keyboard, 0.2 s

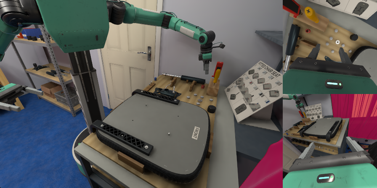R -486 294 456, 96 26 -7, -8 1 -100, 110. L 434 304 820, 20 98 -6, -27 0 -96, 66. Base. Camera 523, -1 51 86, 100 1 0

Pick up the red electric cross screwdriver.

L> d18 r7 w13 q8 l1
